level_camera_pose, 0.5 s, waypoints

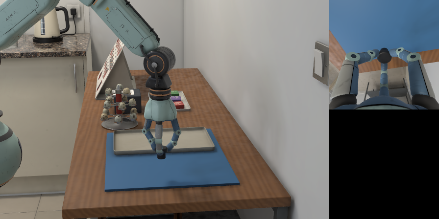R -15 539 1349, 0 100 0, 81 0 -59, 27, tips 0 -21 145, 19 11 145, -20 11 146. Base. Camera 637, 0 30 95, 100 1 0
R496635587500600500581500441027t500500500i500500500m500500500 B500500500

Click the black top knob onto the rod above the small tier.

R482613631499600499582500443013t500532479i462477466m539478467
